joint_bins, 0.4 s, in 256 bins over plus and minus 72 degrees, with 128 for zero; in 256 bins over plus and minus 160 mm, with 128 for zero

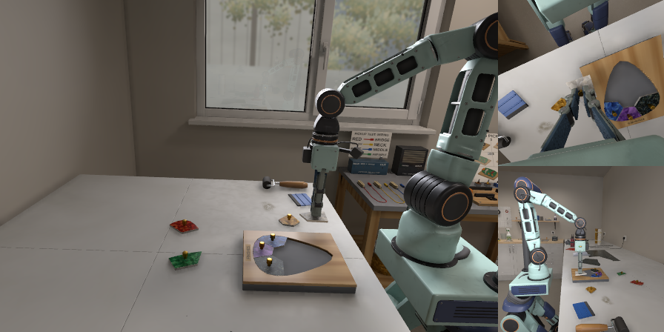R joints -13 -13 -27 134 -8 58 -2, 293 -84 94, 0 -1 -100, 12 99 -1, 11. Torso joints 295. Base. Camera 502 670 450, -3 -95 -31, -100 1 4

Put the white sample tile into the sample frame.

107 139 128 121 134 124 205 0 128 128 128 128
